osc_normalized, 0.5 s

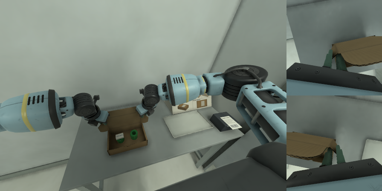R 516 -123 175, 30 10 -95, 39 -92 3, 13. L 518 112 174, 29 -10 -95, -40 -91 -2, 13. Base. Head -15 37. Camera 133 -22 628, 77 -20 -61, -25 -97 0

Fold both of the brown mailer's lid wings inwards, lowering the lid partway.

[-0.023, 0.064, -0.006, 0.049, -0.020, -0.555, 0.78, -0.021, -0.065, -0.006, -0.028, -0.026, 0.543, 0.79, 0.000, 0.000, 0.000, 0.000, 0.000]
